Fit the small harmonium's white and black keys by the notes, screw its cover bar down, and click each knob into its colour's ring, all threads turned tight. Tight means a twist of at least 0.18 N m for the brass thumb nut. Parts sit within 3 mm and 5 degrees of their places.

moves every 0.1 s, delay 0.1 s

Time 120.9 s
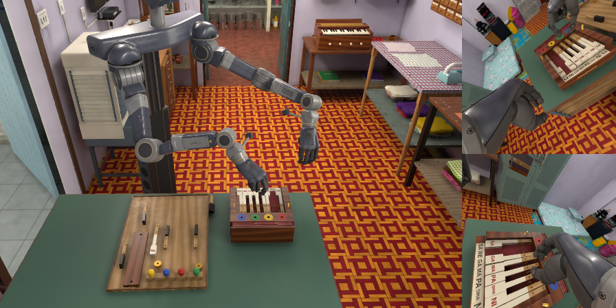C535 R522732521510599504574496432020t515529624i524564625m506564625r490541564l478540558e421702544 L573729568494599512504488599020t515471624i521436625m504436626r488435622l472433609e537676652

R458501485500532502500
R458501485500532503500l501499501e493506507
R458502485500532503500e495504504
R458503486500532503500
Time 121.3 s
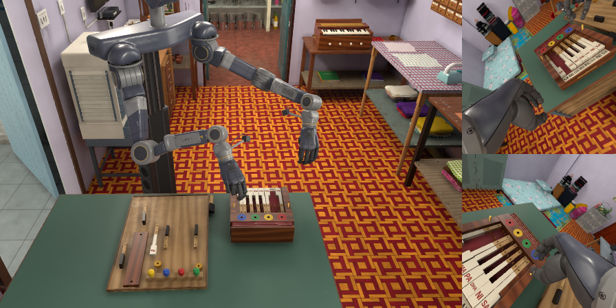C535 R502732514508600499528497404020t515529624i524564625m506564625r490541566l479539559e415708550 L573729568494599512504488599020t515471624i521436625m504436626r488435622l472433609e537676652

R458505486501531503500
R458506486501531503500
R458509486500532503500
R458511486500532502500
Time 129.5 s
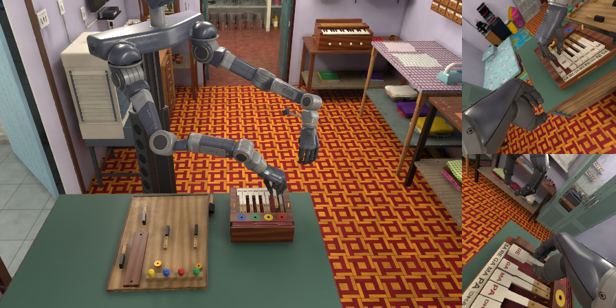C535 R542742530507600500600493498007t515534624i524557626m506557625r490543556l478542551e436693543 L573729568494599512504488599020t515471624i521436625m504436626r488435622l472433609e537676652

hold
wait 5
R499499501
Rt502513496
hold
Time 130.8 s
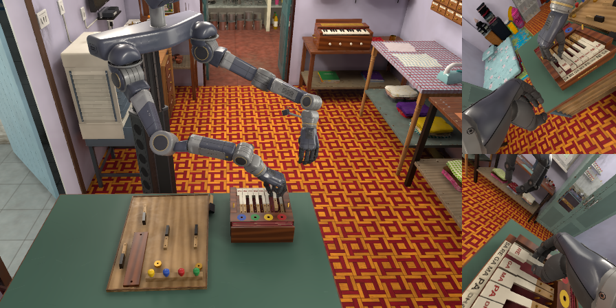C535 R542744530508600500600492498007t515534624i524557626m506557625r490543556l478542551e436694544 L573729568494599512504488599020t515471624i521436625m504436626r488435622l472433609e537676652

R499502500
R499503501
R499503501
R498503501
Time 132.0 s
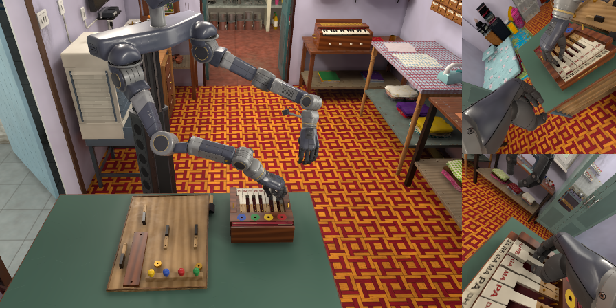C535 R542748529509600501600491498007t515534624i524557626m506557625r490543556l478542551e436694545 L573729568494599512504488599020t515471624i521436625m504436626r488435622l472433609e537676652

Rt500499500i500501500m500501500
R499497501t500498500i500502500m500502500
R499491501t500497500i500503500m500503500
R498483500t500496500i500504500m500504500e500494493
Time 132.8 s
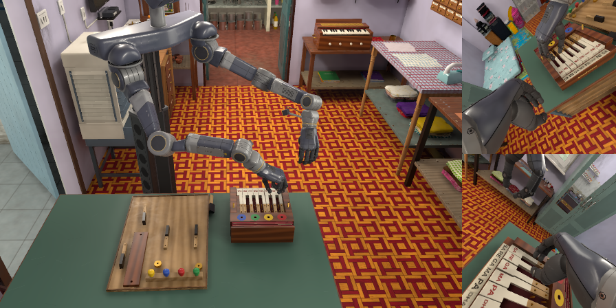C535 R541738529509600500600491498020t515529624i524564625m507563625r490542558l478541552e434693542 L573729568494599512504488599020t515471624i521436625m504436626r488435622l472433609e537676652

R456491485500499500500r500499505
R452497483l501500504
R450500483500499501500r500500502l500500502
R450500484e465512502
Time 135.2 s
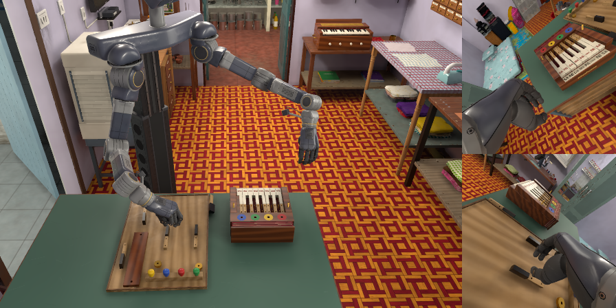C535 R442751497507600500600493502020t515529624i524564625m507564625r490541566l478539559e383713563 L573729568494599512504488599020t515471624i521436625m504436626r488435622l472433609e537676652

hold
hold
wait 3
R501499501
hold
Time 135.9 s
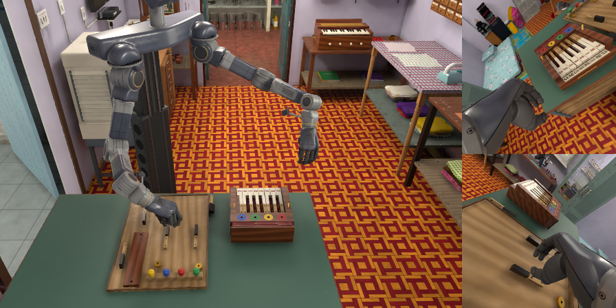C535 R442751497507600500600493502020t515529624i524564625m507564625r490541566l478539559e383713563 L573729568494599512504488599020t515471624i521436625m504436626r488435622l472433609e537676652

hold
R499500501
R498501501
R495505502
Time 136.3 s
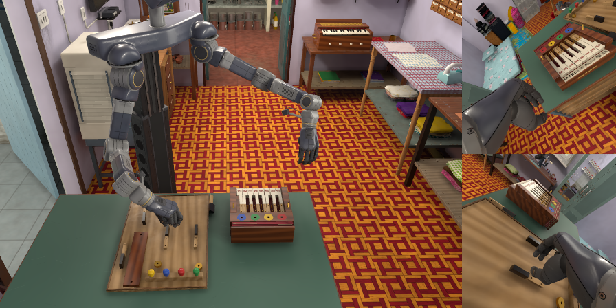C535 R442751497507600500600493502020t515529624i524564625m507564625r490541566l478539559e383713562 L573729568494599512504488599020t515471624i521436625m504436626r488435622l472433609e537676652

R491509503
R490510503
R491510503
R494510502
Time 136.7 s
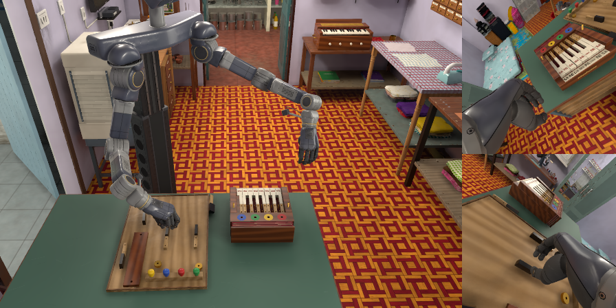C535 R439755498507600500600493502020t515529624i524564625m507564625r490541566l478539559e383714565 L573729568494599512504488599020t515471624i521436625m504436626r488435622l472433609e537676652

R497510501
R499510501
R500510501
R500509501
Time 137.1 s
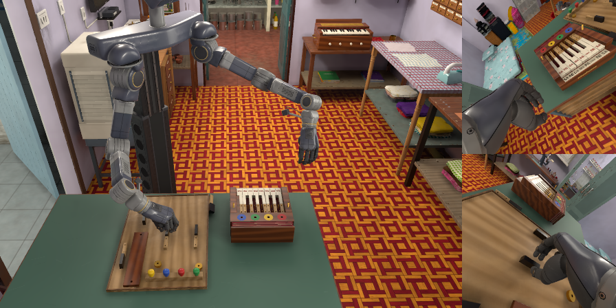C535 R438760498507600500600493502020t515529624i524564625m507564625r490541566l478539559e383715566 L573729568494599512504488599020t515471624i521436625m504436626r488435622l472433609e537676651

R500506501
R500503501
hold
hold
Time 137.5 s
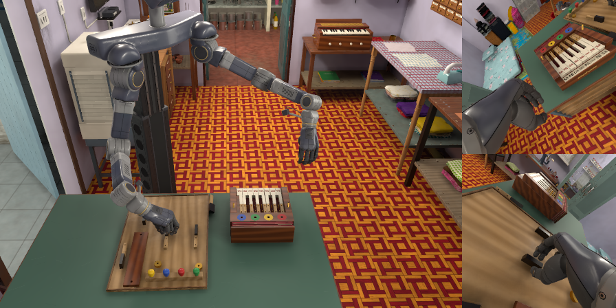C535 R438763498507600500600493502020t515529624i524564625m507564625r490541566l478539559e384715566 L573729568494599512504488599020t515471624i521436625m504436626r488435622l472433609e537676652

hold
Rt500505500i500495500m500495500
hold
Rt500505500i500494500m500494500
Rt500505500i500494500m500494500
Rt500505500i500494500m500494500
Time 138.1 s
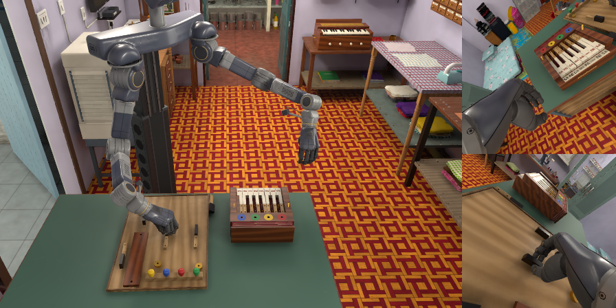C535 R438763498507600500600493502010t515534625i524559626m507559626r490541566l478539559e384715566 L573729568494599512504488599020t515471624i521436625m504436626r488435622l472433609e537676652

Rt500503499i499498499m500498499
Rt501509497i499497498m499497497r500500498l501501499
Rt501514494i499495497m499495496r500500497l501500497
R499499501i499494498l501500497
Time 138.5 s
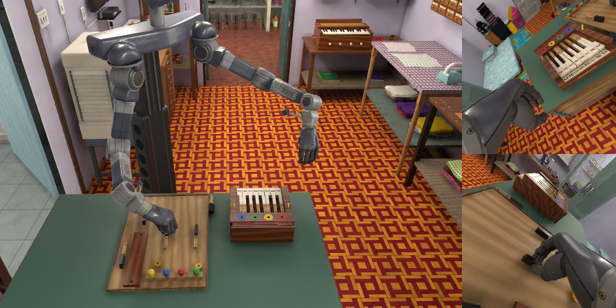C535 R438763498507600500600493502008t515534625i524557626m507557626r490541566l479539559e384715566 L573729568494599512504488599020t515471624i521436625m504436626r488435622l472433609e537676652

R499497501t501513496i499493498m500493498r500500497l501500497
R500492501r500500497e496498496
R500486501r500500497l500500498
R502479502m499494497r500500497l500500498
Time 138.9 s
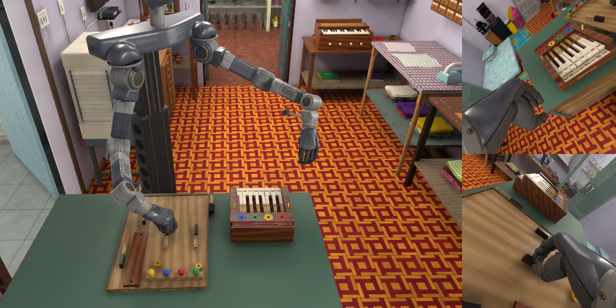C535 R438761499507600500600493503007t515535624i524557626m507557626r490540562l479539556e383715566 L573729568494599512504488599020t515471624i521436625m504436626r488435622l472433609e537676651

R507472503
R518469507r500501497l500501498
R530471512
R539475515
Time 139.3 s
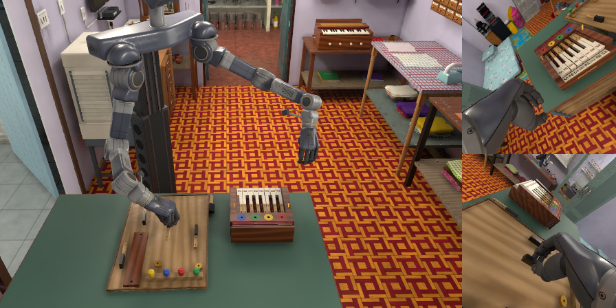C535 R442750500507600500600493502007t515535624i524557626m506557626r490541559l479540553e383714565 L573729568494599512504488599020t515471624i521436625m504436626r488435622l472433609e537676651

R542477516r499501498l500501499
R543478517
R543480516e509494481
R544483516500501499500e511493480
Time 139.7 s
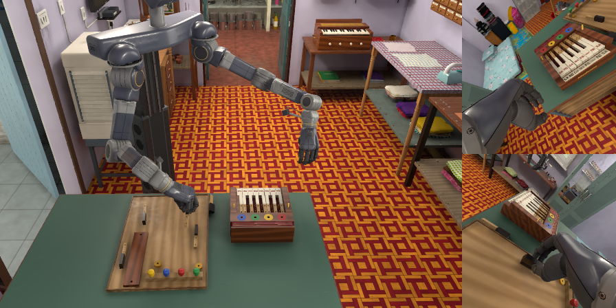C535 R461740506507600500600493503007t515535624i524557626m506557626r490542556l478541552e386713560 L573729568494599512504488599020t515471624i521436625m504436626r488435622l472433609e537676651

R545485517
R545488518
R546492518
R546495517
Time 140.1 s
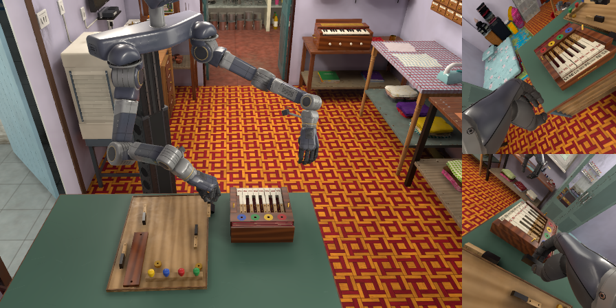C535 R481734512507600500600493502007t515535624i524557626m506557626r490542556l478541551e393710551 L573729568494599512504488599020t515471624i521436625m504436626r488435622l472433609e537676652

R546497517500501500500
R547499517
R547499517
R546499518e532485489
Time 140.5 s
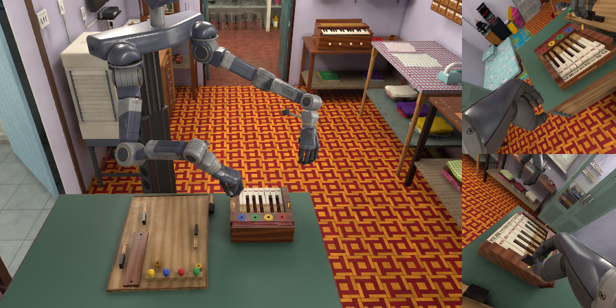C535 R502732519506600501600494501007t515535624i524557626m506557626r490542556l478541551e405705544 L573729568494599512504488599020t515471624i521436625m504436626r488435622l472433609e537676652

R546500517e534484491
R540502515e532486496
R529506511e525490500
R518511507
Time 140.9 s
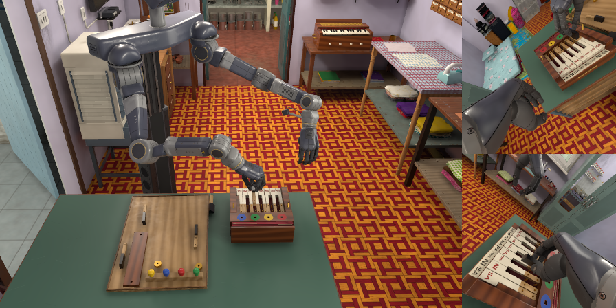C535 R523733526506600501600494501007t515535624i524557626m506557626r490542556l478541551e419699540 L573729568494599512504488599020t515471624i521436625m504436626r488435622l472433609e537676652

R509515504500501499500
R504515501
R500515501
R499511501
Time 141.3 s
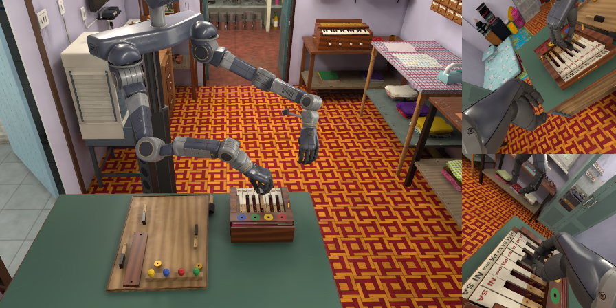C535 R529739527507600500600493500007t515535624i524557626m506557626r490542556l478541551e424698541 L573729568494599512504488599020t515471624i521436625m504436626r488435622l472433609e537676652

hold
hold
hold
hold
Rt502514496r500501499l500501499
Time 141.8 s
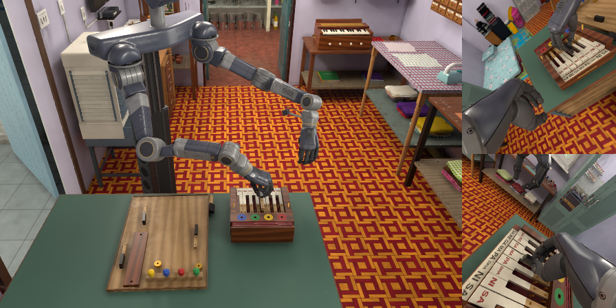C535 R529742528507600500600493500007t515535624i524557626m506557626r490542556l478541551e424699542 L573729568494599512504488599020t515471624i521436625m504436626r488435622l472433609e537676652

R498499500
hold
R498499500i498493497
hold
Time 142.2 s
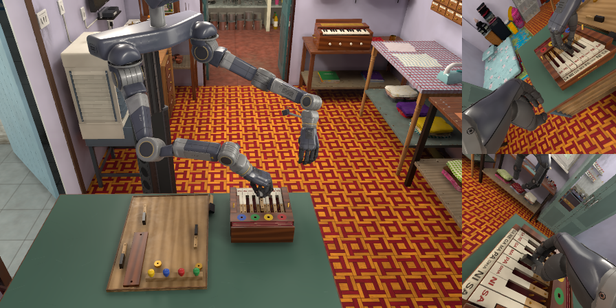C535 R529742527507600500600493500007t515535625i524557626m506557626r490543555l478542551e423699542 L573729568494599512504488599020t515471624i521436625m504436626r488435622l472433609e537676652

hold
hold
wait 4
R499500501499499500500
R499501501497499500500
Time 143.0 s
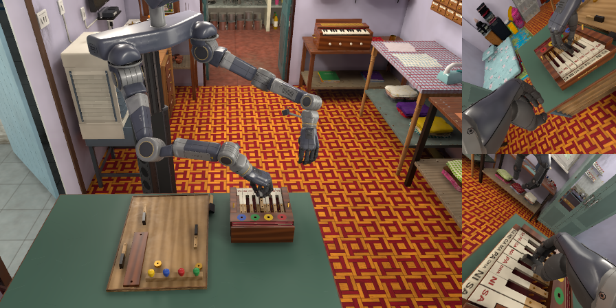C535 R529742527507600500600493500007t515535625i524557625m506557626r490543555l478542551e423699542 L573729568494599512504488599020t515471624i521436625m504436626r488435622l472433609e537676652

R499502501497499501500
R499502502
R499502501
R499503500
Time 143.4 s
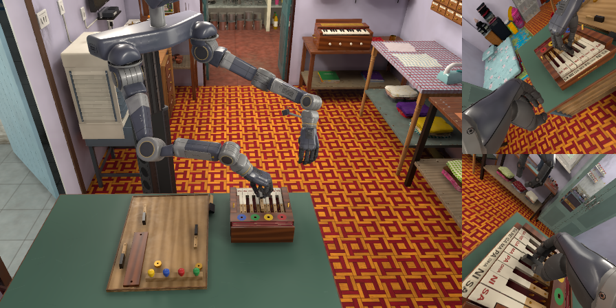C535 R529743528506600497600494502007t515535625i524557625m506557626r490543555l478542551e424699542 L573729568494599512504488599020t515471624i521436625m504436626r488435622l472433609e537676652

R499503500
R499504500
R498504501
R498504501
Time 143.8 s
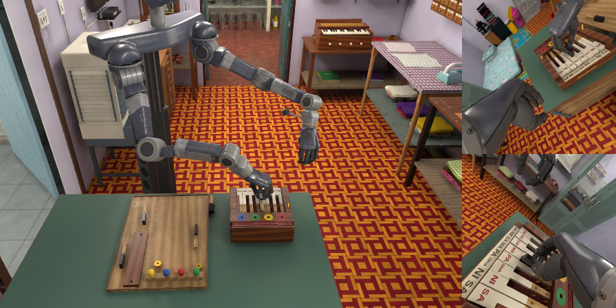C535 R529745528506600498600494502007t515535625i524557625m506557626r490543555l478542551e424699543 L573729568494599512504488599020t515471624i521436625m504436626r488435622l472433609e537676652

R499503500
R499504501
R499504501
R499504501
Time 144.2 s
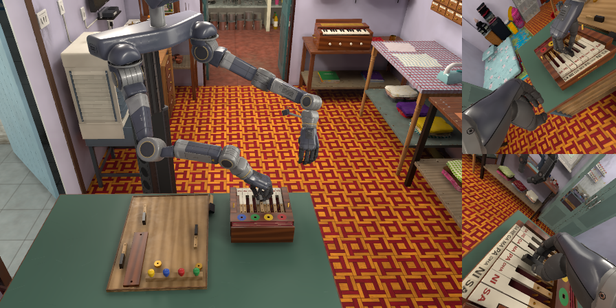C535 R529747528506600497600494502007t515535625i524557625m506557626r490543555l478542551e424700543 L573729568494599512504488599020t515471624i521436625m504436626r488435622l472433609e537676652

hold
hold
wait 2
Rt501507498i499497499m500497499
R498501500t500499500i500499500m500499500
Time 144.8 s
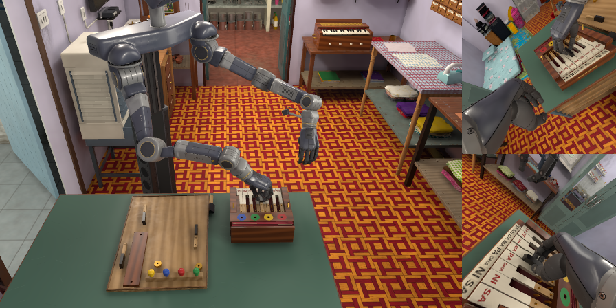C535 R529748528506600497600494502007t515535625i524557625m506557626r490543555l478542551e424700543 L573729568494599512504488599020t515471624i521436625m504436626r488435622l472433609e537676652

Rt500498500i500501500m500501500
R498499500t500497500i500502500m500503500
R498493501t500496500i500504500m500504500
R499483500t500494500i500506500m500506500r500499502l500499501
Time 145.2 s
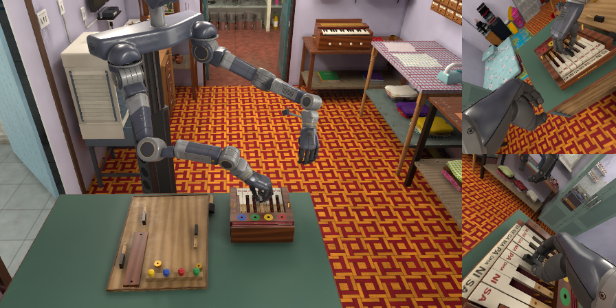C535 R529747528506600498600495502012t515533625i524559626m506559626r490543555l478542551e424700543 L573729568494599512504488599020t515471624i521436625m504436626r488435622l472433609e537676652

R498472500499501499500t500496500i500504500r500498506l501497503
R494466500499504500500t500499500r500499504l500499504
R482471500500513500500r500499503l501499506e488503496
R471481499500521500500r500499505l501499505
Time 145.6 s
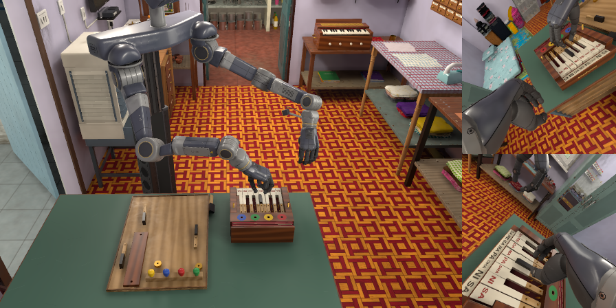C535 R525734528506600496600494493020t515529625i524564626m506565626r490541560l478540555e421700542 L573729568494599512504488599020t515471624i521436625m504436626r488435622l472433609e537676652

R463492499500527500500l501499504
R460498499500531499500r500500504
R460500498500532499500l500500501
R460500498500532500500
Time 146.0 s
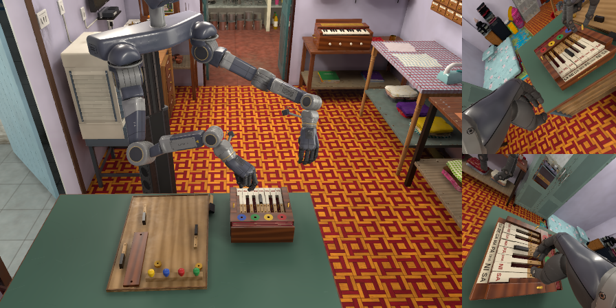C535 R511732527505600494590493456020t515529625i524564626m506565626r490540565l479539559e412707548 L573729568494599512504488599020t515471624i521436625m504436626r488435622l472433609e537676652

R459500498500532500500
R459501498500532500500
R459501498500532501500
R459501499500532501500
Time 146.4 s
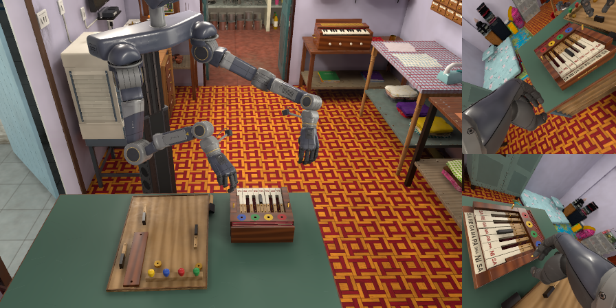C535 R494732526503600493559492419020t515529625i524564626m506565626r490540566l478539559e405715561 L573729568494599512504488599020t515471624i521436625m504436626r488435622l472433609e537676652

R459502498500532500500
R459503498500532500500
R459504499500531501500e495502509
R459506499500531501500
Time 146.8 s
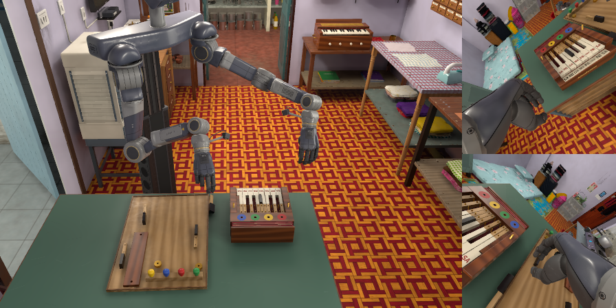C535 R476733526500600492514492401020t515529625i524564626m506565626r490540566l478539559e403718571 L573729568494599512504488599020t515471624i521436625m504436626r488435622l472433609e537676652

R459508498500532501500
R459510498500532501500
R459512498500532500500
R460514498500531500500
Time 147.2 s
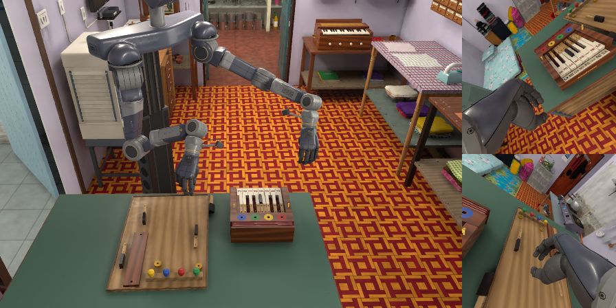C535 R459736525497600493467492406020t515529625i524564626m506565626r490540566l478539559e400719575 L573729568494599512504488599020t515471624i521436625m504436626r488435622l472433609e537676652

R467512498500526501500
R473510499500520501500
R476509499501518500500
R479508499501517500500e503501510
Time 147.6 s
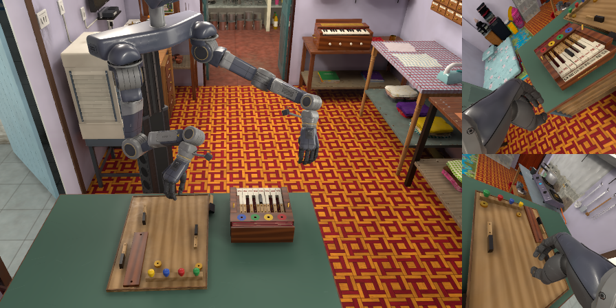C535 R445741525494600494435492424020t515529625i524564626m506565626r490540566l478539559e399719580 L573729568494599512504488599020t515471624i521436625m504436626r488435622l472433609e537676652

R482506499500514500500e506501513
R484506500500512500500e505501512
R483505499500512500500e506501510
R483505499500512500500e506500510
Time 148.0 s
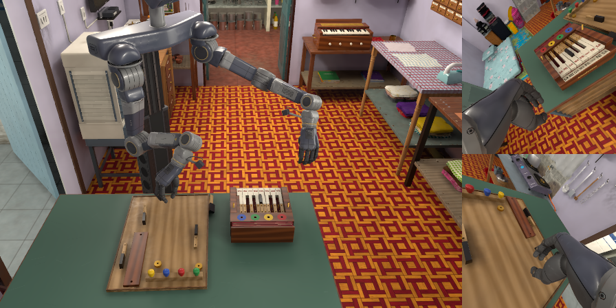C535 R437744525494600496420493440020t515529625i524564626m506565626r490540566l478539559e400720585 L573729568494599512504488599020t515471624i521436625m504436626r488435622l472433609e537676651

R483506499500512500500e506500509
R482507499500514500500e507500509
R481507499500515500500e508499508
R480506499500515500500e509499508
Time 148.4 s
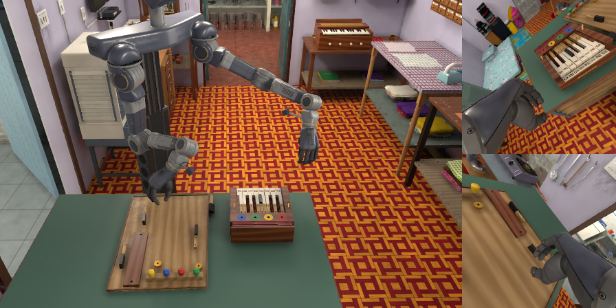C535 R430747524493600497410493457020t515529625i524564626m506565626r490540566l478539559e403720589 L573729568494599512504488599020t515471624i521436625m504436626r488435622l472433609e537676651

R480507499500515500500e509499507
R480507500500515500500e509500505
R482506500500513500500e508500504
R487504499500509500500e507499502
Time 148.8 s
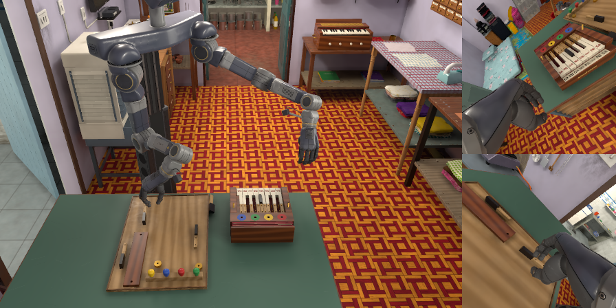C535 R422750524493600499403493478020t515529625i524564626m506565626r490540566l478539559e406719592 L573729568494599512504488599020t515471624i521436625m504436626r488435622l472433609e537676651

R492502499500506500500e505499501
R494501500499504500500e504500500
hold
R498500501500501500500
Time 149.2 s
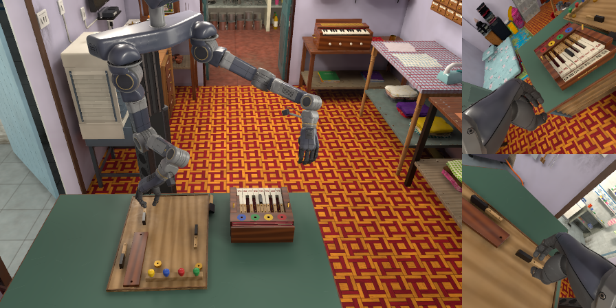C535 R419751524493600499401493486020t515529625i524564626m506565626r490540566l478539559e407719592 L573729568494599512504488599020t515471624i521436625m504436626r488435622l472433609e537676651

hold
hold
R499500500
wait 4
R499501501
hold
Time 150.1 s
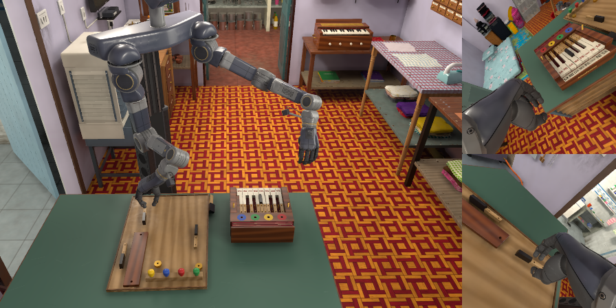C535 R418751524493600499401493487020t515529625i524564626m506565626r490540566l478539559e408719592 L573729568494599512504488599020t515471624i521436625m504436626r488435622l472433609e537676652

R499500501
hold
hold
R496502498
R493505496
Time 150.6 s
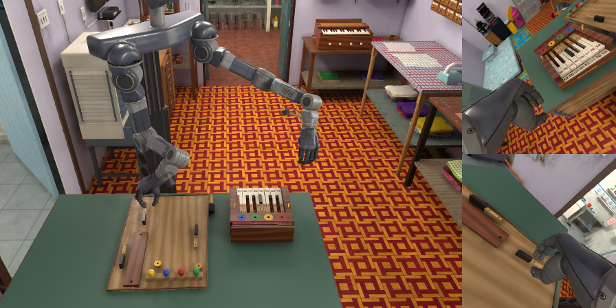C535 R418751524493600499401493487020t515529625i524564626m506565626r490540566l478539559e407719592 L573729568494599512504488599020t515471624i521436625m504436626r488435622l472433609e537676652

R489509494
R487510493
R489508494
R492506496
